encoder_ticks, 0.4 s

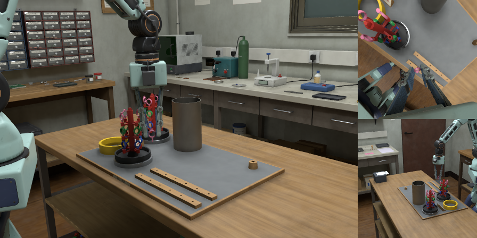R joints -13 15 7 120 -4 45 -57, 405 132 155, 1 -1 -100, 98 -18 1, 22. Torso joints 403. Base. Camera 215 -782 429, 27 93 -26, 96 -29 -3
1895,2216,2130,3416,2008,2559,1403,22,403,0,0,2048

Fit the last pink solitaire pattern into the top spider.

1858,2205,2220,3351,1991,2639,1214,21,403,0,0,2048
